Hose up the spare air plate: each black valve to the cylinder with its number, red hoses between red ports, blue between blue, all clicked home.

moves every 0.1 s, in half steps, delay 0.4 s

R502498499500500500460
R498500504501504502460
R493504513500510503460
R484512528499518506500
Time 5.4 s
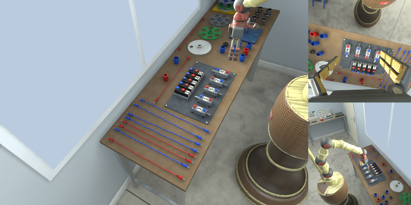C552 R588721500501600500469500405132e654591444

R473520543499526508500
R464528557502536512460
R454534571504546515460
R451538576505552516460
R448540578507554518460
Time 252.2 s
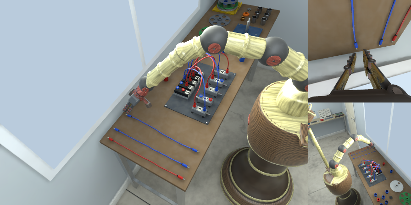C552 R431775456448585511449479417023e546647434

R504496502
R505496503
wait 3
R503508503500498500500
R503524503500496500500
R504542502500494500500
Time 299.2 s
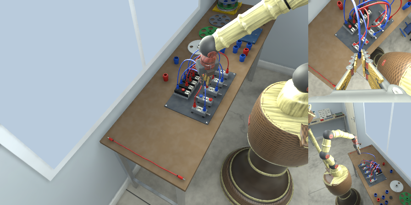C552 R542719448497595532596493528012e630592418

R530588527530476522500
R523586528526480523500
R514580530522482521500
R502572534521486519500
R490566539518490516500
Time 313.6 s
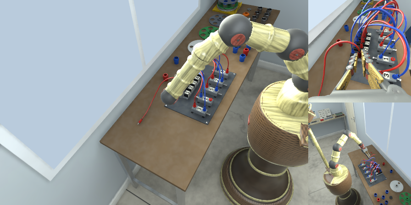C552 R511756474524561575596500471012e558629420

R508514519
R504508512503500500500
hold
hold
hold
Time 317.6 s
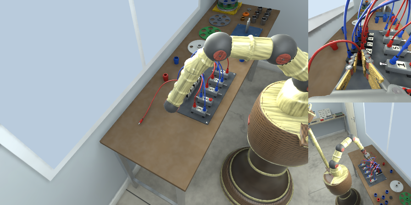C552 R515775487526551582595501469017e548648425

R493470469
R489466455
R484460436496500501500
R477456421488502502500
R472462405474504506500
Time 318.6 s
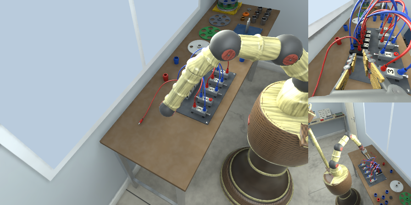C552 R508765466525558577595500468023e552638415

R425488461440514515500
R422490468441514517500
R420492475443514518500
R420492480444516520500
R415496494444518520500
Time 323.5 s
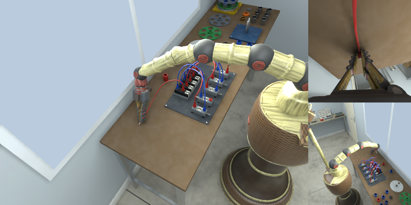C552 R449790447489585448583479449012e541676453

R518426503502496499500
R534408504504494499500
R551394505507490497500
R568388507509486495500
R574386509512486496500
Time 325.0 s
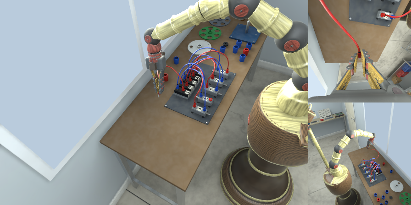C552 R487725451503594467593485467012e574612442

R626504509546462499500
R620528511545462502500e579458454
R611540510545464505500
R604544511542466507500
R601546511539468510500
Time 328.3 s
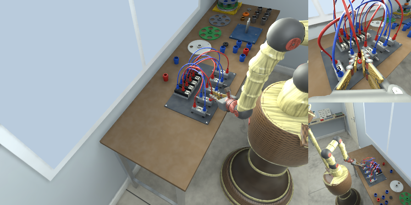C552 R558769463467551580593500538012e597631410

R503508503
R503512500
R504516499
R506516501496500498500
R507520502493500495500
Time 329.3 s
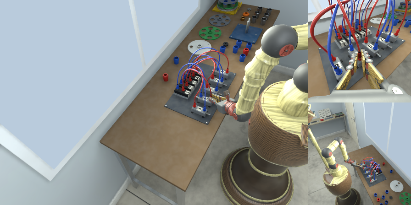C552 R558775463467551579593501537012e593636410

R505512503495500497500
R501498502498500501500
R501496502
R501494502
R501494502501500502500
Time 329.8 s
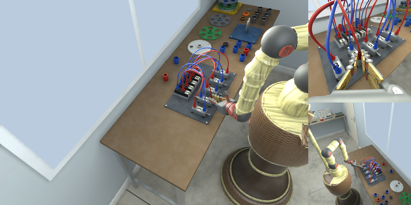C552 R558776463467552579593501538012e593637410

hold
hold
R501498502501500502511
R501500502
hold
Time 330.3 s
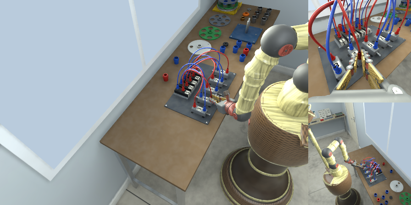C552 R558776463467552579593501538012e593636410

hold
hold
R503496500
R507488492e511494494
R512480483e520484489
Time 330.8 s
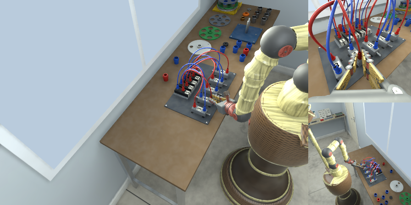C552 R558776463467552579593501538018e593637410

R519470469
R523462456
R528452436496500498500
R532442422489500496500
R539436412478500492500
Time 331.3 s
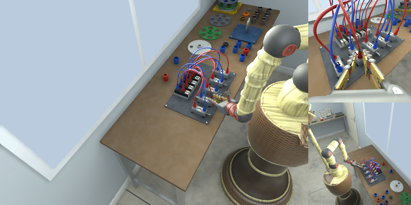C552 R559774460467552579593501538023e595635409

R544434408469500487540
R541438410467500485540
R536444417467502485540
R529452431472502487540
R522460444477500490540
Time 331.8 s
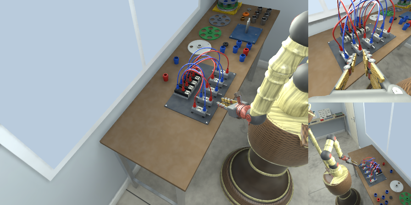C552 R567760441468561573592502538023e609619401

R517472461484500493540
R513480474489500493540
R508490488493500495540
R505496496497502500540
R503498500500502500540
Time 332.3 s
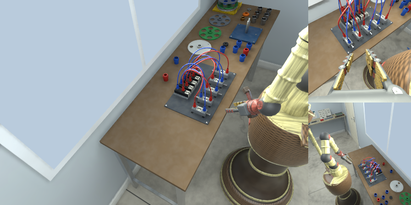C552 R575747422475579555592502538049e629599407

R501496502500500500540
R501496502500500500540
R504498502500500500534
hold
hold
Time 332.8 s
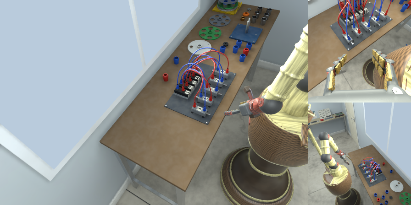C552 R576746419477582553593502538093e632596409

R501496502
hold
hold
hold
hold
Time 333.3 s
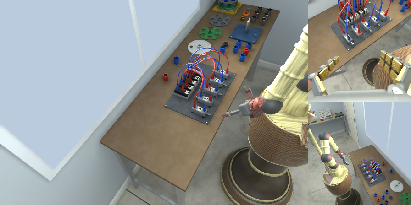C552 R576746419477582553593501538132e632596409

hold
hold
hold
hold
hold
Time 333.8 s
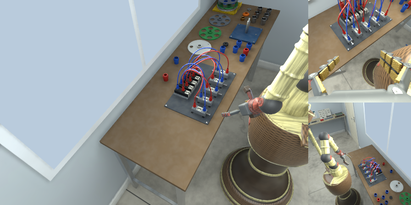C552 R576746419477582553593501538132e632596409

hold
hold
hold
hold
hold
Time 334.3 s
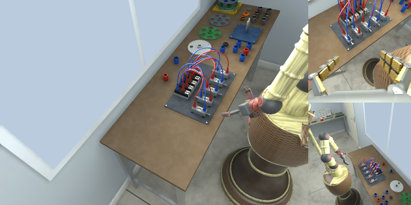C552 R576746419477582553593501538132e632596409

done
